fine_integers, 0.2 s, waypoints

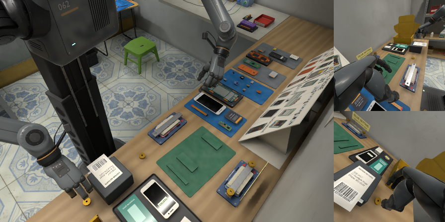R 300 -324 117, 3 1 -100, 99 -17 3, 42, tips 16 18 124, 26 76 124, 6 76 125, -13 40 66. L 429 264 187, -37 -28 -88, -61 79 0, 38, tips 17 -9 124, 27 -83 125, 6 -44 75, -13 -40 67. Base. Camera 682 -429 819, -35 57 -75, 84 54 2
29953,-32423,11655,23903,20192,471,4179,1636,1768,12397,2621,7615,12438,560,7579,12496,-1312,4031,6641,42879,26363,18708,8615,-25298,2102,3776,1709,-915,12370,2686,-8319,12486,560,-4362,7454,-1310,-4027,6701,0,0,0

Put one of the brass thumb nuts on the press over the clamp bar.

28989,-33467,6897,23898,20119,417,4175,1636,1771,12400,2603,7621,12483,560,7484,12413,-1323,4053,6554,42892,26357,18649,8618,-25297,2096,3780,1717,-896,12368,2641,-8339,12485,560,-4400,7424,-1312,-4027,6711,-2,2,-1
